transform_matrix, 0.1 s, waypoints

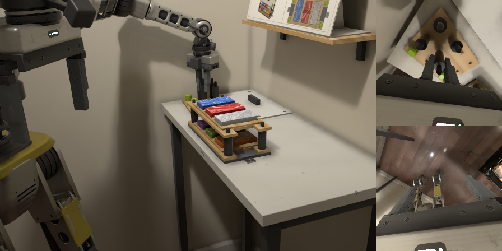R 348 -205 295, 0 0 -100, 0 -100 0, 110. L 228 694 65, 0 0 -100, 94 -34 0, 21. Base. Camera 701 -591 465, -36 86 -37, 93 37 -5
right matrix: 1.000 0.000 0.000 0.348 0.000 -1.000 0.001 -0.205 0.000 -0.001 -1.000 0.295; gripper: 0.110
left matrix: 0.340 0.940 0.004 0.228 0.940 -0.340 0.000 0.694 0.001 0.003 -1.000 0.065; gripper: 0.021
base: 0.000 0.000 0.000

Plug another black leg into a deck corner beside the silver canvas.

right matrix: 1.000 0.000 0.000 0.348 0.000 -1.000 0.001 -0.204 0.000 -0.001 -1.000 0.295
left matrix: 0.423 0.906 0.005 0.276 0.906 -0.423 0.002 0.637 0.004 0.003 -1.000 0.116; gripper: 0.011
